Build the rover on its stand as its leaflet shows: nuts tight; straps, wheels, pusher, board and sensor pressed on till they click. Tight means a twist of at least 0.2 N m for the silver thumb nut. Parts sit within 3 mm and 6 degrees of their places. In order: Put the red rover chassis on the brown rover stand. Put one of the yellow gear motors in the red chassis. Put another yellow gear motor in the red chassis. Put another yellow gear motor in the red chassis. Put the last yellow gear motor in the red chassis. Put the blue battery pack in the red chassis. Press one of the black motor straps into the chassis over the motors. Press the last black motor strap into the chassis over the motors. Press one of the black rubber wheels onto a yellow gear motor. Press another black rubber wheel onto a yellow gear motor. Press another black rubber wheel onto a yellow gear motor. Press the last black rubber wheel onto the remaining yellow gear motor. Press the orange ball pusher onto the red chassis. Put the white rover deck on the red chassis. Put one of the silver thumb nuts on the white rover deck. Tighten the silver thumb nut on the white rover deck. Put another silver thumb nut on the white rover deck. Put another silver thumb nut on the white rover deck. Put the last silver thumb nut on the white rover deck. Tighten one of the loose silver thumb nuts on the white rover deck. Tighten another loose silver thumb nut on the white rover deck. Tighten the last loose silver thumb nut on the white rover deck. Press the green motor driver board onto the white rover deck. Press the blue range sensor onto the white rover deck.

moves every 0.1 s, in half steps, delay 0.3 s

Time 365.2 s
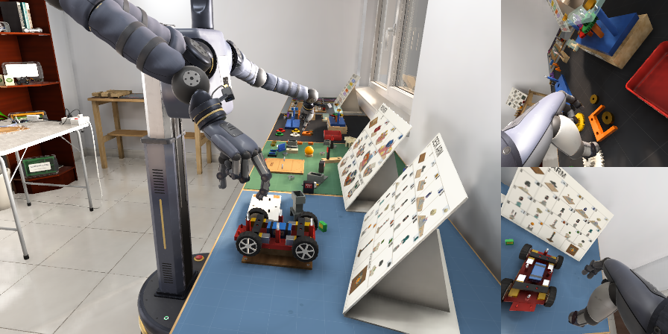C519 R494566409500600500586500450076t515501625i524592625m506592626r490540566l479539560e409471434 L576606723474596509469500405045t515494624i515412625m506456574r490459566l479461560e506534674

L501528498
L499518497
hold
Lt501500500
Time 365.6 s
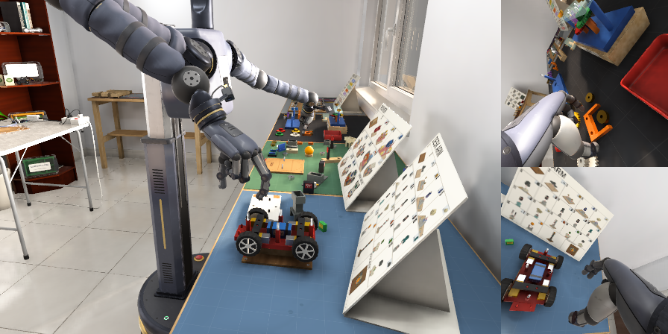C519 R494566409500600500586500450076t515501625i524592625m506592626r490540566l479539560e409471434 L576612722474596509469500405045t515494624i515412625m506456574r490459566l479461560e508537672

hold
Lt501495500i501505500
Li500506500
hold
L500504500t500495500i500506500
Lt501495500i501506500
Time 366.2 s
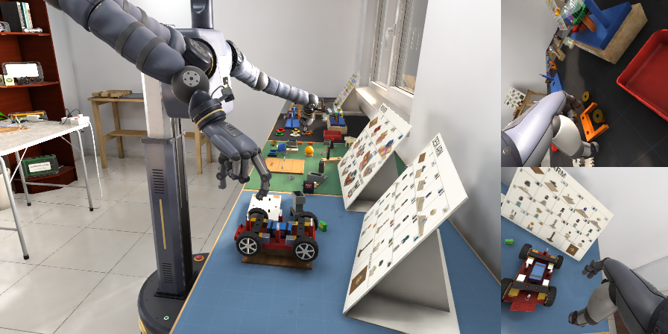C519 R494566409500600500586500450076t515501625i524592625m506592626r490540566l479539560e409471434 L576613722474596509469500405045t515494624i515412625m506456574r490459566l479461560e508537672

Lt501495500
L500502500t501495500i501505500
L500498500i500505500
L500492500t501500500i500501500
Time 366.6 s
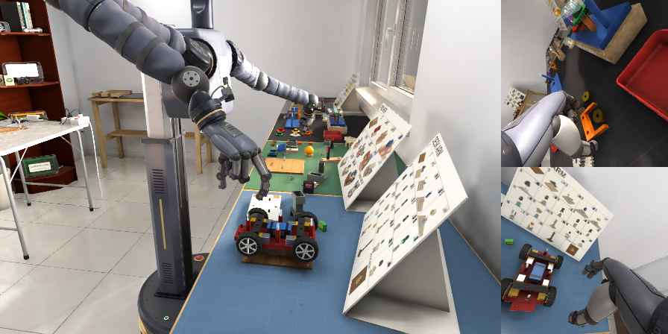C519 R494566409500600500586500450076t515501625i524592625m506592626r490540566l479539560e409471434 L576613722474596509469500405039t514491624i514418625m506456574r490459566l479461560e508537672

L500474500t501488499i501512499m500500499r500500499l500500499
L500458500t502475496i503524495m500500497r500500497l500500497
L498454499t502464492i504533491l501500497
L497458501i504533491m500500497r500500497
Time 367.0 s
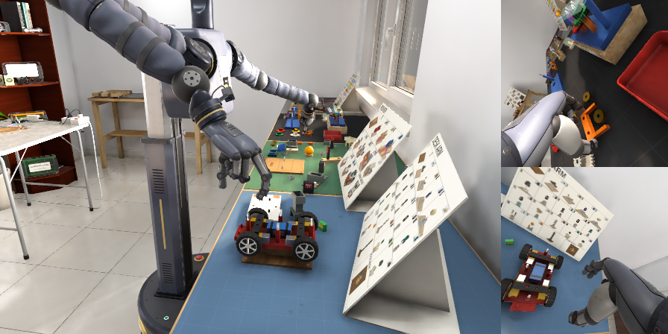C519 R494566409500600500586500450076t515501625i524592625m506592626r490540566l479539560e409471434 L576610722474596509469500405035t515488624i515421625m506456574r490459566l479461560e507536673

L500476500t502464491i504534490m500500497r500500497l501499497
L502492501m500500497
Lm500500497r500500497l500500498
Lt504465491m500500497r500500497l500500498
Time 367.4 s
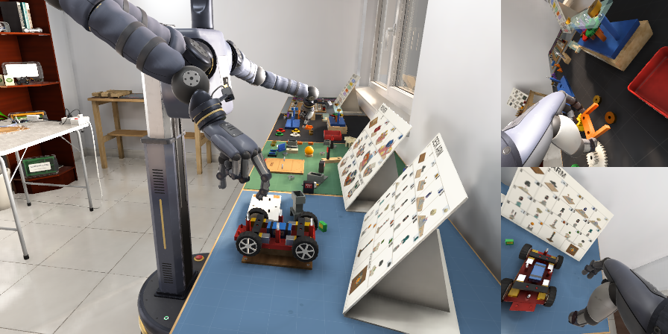C519 R494566409500600500586500450076t515501625i524592625m506592626r490540566l479539560e409471434 L576602722474596509469501405032t514487624i516422625m506456571r490460562l479461557e505532675

hold
Lm500500497r499499497l500499498
hold
hold
